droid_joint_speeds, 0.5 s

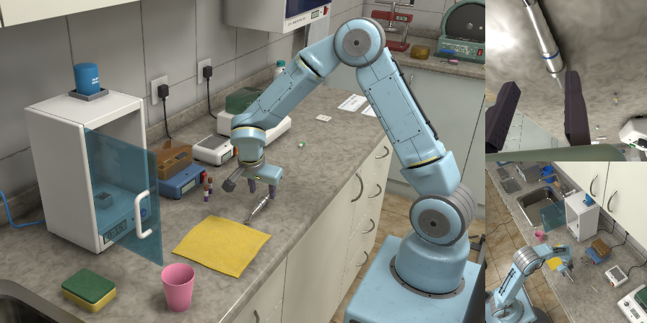R joints 8 32 21 113 -52 53 112, 519 14 60, 1 -26 -96, 100 5 0, 46. Torso joints 519. Base. Camera -1 979 724, 44 -76 -47, -86 -51 3

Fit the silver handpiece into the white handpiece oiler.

[-0.02, 0.06, -0.06, 0.04, -0.05, -0.10, 0.10, 0.51, 0.000, 0.000, 0.000, 0.000]
